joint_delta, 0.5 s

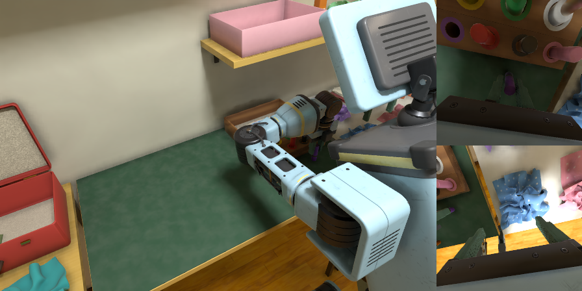R joints 147 63 -96 128 -72 95 -114, 396 -271 168, 1 0 -100, -1 -100 0, 107. L joints 116 7 -84 99 80 -96 90, 447 -44 54, 7 -1 -100, -1 -100 1, 26. Torso joints 322. Base. Camera -148 611 762, 72 -31 -63, -44 -89 -7

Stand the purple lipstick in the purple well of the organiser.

L500500500500500500500486 B500500500
